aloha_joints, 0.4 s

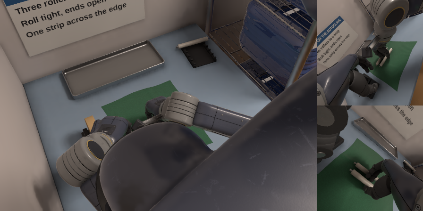R joints -28 17 -21 88 -23 -79 50, 442 53 869, 1 0 -100, 100 -1 1, 19, tips 15 28 124, 24 63 125, 6 60 124, -10 43 56, -22 42 51. L joints 11 -8 10 129 39 -89 -46, 364 183 973, 15 -10 -98, -80 57 -18, 40, tips 15 -19 124, 23 -74 125, 6 -74 125, -10 -40 66, -22 -39 59. Torso joints 660. Base. Camera -54 265 1643, 57 -25 -78, -44 -90 -3
[0.199, -0.148, 0.175, 2.252, 0.681, -1.559, -0.796, 0.41, 0.015, -0.019, 0.124, 0.023, -0.074, 0.125, 0.006, -0.074, 0.125, -0.010, -0.040, 0.066, -0.022, -0.039, 0.059, -0.493, 0.291, -0.375, 1.531, -0.398, -1.374, 0.878, 0.19, 0.015, 0.028, 0.124, 0.024, 0.063, 0.125, 0.006, 0.060, 0.124, -0.010, 0.043, 0.056, -0.022, 0.042, 0.051, 0.660, 0.000, 0.000, 0.000]

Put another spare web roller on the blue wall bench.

[0.199, -0.148, 0.175, 2.255, 0.681, -1.560, -0.795, 0.42, 0.015, -0.019, 0.124, 0.024, -0.075, 0.125, 0.006, -0.074, 0.125, -0.010, -0.040, 0.067, -0.021, -0.039, 0.059, -0.462, 0.319, -0.354, 1.587, -0.359, -1.437, 0.798, 0.30, 0.015, 0.026, 0.124, 0.024, 0.067, 0.125, 0.007, 0.073, 0.126, -0.010, 0.042, 0.061, -0.021, 0.040, 0.056, 0.659, 0.000, 0.000, 0.000]
